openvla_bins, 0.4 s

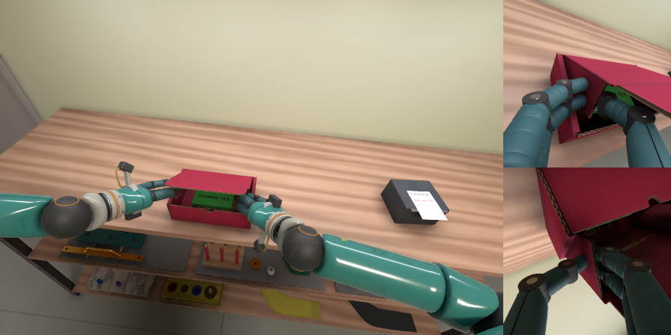R -10 74 613, -42 -27 87, -87 -15 -46, 0, tips 0 -8 144, 12 7 147, -12 7 146. L -199 50 618, 52 -16 84, 85 3 -53, 0, tips 0 10 146, 12 -7 147, -12 -8 147. Base. Camera 578, 6 -71 -70

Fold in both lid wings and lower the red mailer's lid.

128 128 128 128 128 128 2 128 118 131 128 144 136 128 139 132 128 128 128 128 128 128 0 128 128 128 128 128 128 128 128 128 128 128 128
